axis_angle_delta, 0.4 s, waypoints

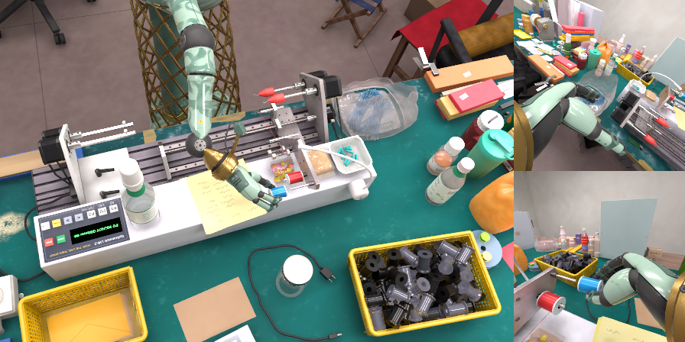R 521 -475 212, 58 47 -67, 73 -66 17, 20, tips 13 23 105, 18 55 105, 3 55 105. L 365 64 297, 0 -86 -51, -95 -16 26, 81, tips 13 10 103, 18 -89 104, 3 -89 105. Camera 634 -927 1212, -15 43 -89, 87 48 8

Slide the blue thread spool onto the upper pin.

right position: 0.3 0.3 0.0; rotation: 0.59 -0.81 0.01 2.0; gripper: 0.5; thumb: 0.2 1.6 -0.5; index: -0.1 -1.1 -0.3; middle: 0.0 -0.4 -0.1
left position: 0.0 0.0 0.0; rotation: -0.78 -0.62 0.12 0.1
